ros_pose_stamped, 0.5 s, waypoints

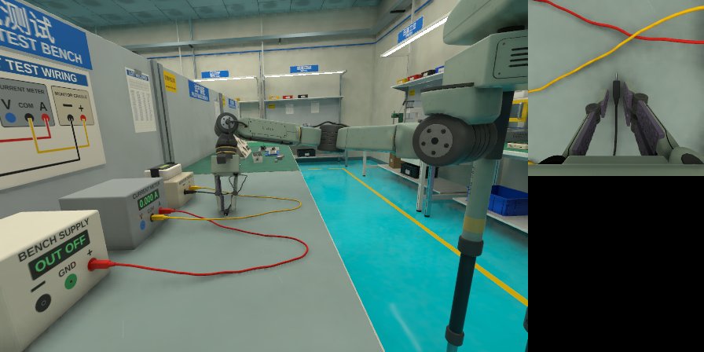R 774 1 25, -10 34 -93, 96 29 0, 24. Base. Camera 441 621 265, 32 -92 -22, -95 -31 -5
pose: {position: {x: 0.7739, y: 0.0015, z: 0.0249}, orientation: {x: -0.587, y: -0.789, z: -0.107, w: 0.145}}
gripper: {position: 0.0242}
base: {forward: 0.0000, left: 0.0000, turn_left: 0.000}

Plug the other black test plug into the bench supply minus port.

pose: {position: {x: 0.7741, y: 0.0012, z: 0.0236}, orientation: {x: -0.588, y: -0.789, z: -0.106, w: 0.146}}
gripper: {position: 0.0003}
